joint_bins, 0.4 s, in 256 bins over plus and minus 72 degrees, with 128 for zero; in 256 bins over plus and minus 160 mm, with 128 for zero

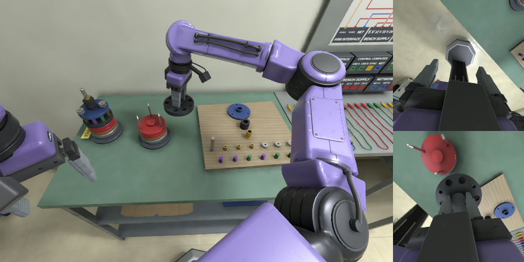R joints 118 52 71 90 -39 -106 34, 556 -270 205, 9 7 -99, 58 -82 -1, 35. L joints 147 36 71 114 103 108 -144, 349 84 307, 0 0 -100, 0 -100 0, 94. Torso joints 679. Base. Head -34 49. Camera 115 -45 593, 55 -37 -75, -57 -83 0

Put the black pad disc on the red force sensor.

124 98 131 98 135 125 128 71 128 128 128 128 128 128 128 255 128 128 128 128 128 128
